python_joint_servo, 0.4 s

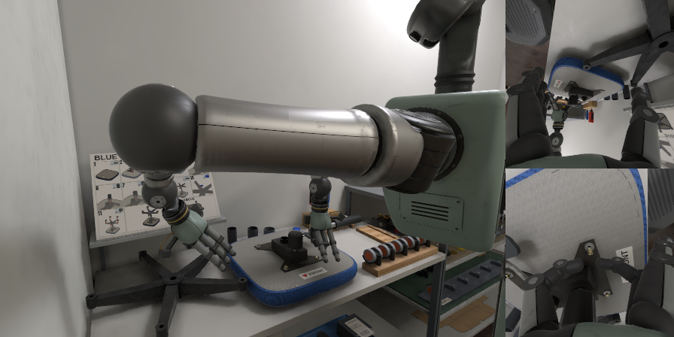R joints 94 32 -116 115 -66 -7 23, 434 -141 105, 0 0 -100, -84 54 0, 16, tips 0 -18 129, 23 97 134, 0 16 131, -23 101 131. L joints 110 67 -122 102 -51 29 -42, 523 291 223, 7 -54 -84, 99 13 0, 126, tips 0 76 145, 23 -74 147, 0 -74 147, -23 -74 147. Torso joints 626. Base. Camera -57 690 568, 69 -70 -17, -71 -70 -2
right.servo_j([1.648, 0.556, -2.031, 2.005, -1.155, -0.114, 0.408])
right.gripper.move(0.016)
right.move_thumb(0.000, -0.018, 0.129)
right.move_index(0.023, 0.097, 0.134)
right.move_middle(0.000, 0.016, 0.131)
right.move_ring(-0.023, 0.101, 0.131)
left.servo_j([1.919, 1.171, -2.132, 1.774, -0.891, 0.503, -0.734])
left.gripper.move(0.126)
left.move_thumb(0.000, 0.076, 0.145)
left.move_index(0.023, -0.074, 0.147)
left.move_middle(0.000, -0.074, 0.147)
left.move_ring(-0.023, -0.074, 0.147)
torso.move(0.626)
base.move(0.000, 0.000, 0.000)

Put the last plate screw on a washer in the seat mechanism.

right.servo_j([1.660, 0.560, -2.023, 2.014, -1.166, -0.102, 0.416])
right.move_thumb(0.000, -0.018, 0.128)
right.move_index(0.023, 0.099, 0.132)
right.move_middle(0.000, 0.015, 0.130)
right.move_ring(-0.023, 0.102, 0.130)
left.servo_j([1.920, 1.169, -2.133, 1.773, -0.892, 0.504, -0.733])
